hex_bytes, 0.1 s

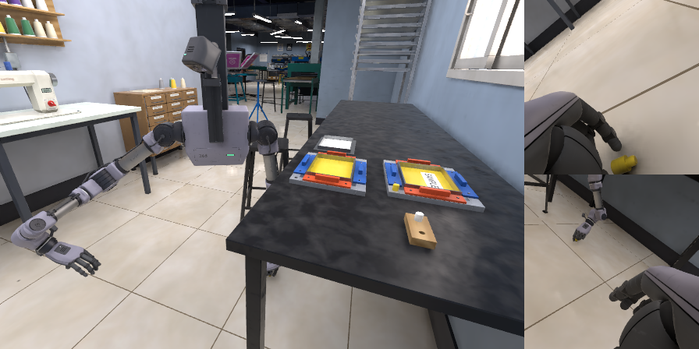R -709 748 764, 6 99 15, 100 -5 -1, 96, tips 15 -12 123, 26 105 124, 5 106 125, -16 106 122, -40 102 103. L 61 1115 1095, -3 100 1, 99 3 -11, 17, tips 15 -24 124, 22 -68 126, 5 -44 74, -11 -40 66, -27 -37 59. Base. Camera 1132, 1 40 92, 100 -2 0

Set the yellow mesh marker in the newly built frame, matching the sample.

8008008008008008000008008008008008008008008008008008008008008008007FF800807800800800D3E800800800800800800800800800800800800800800800800800800
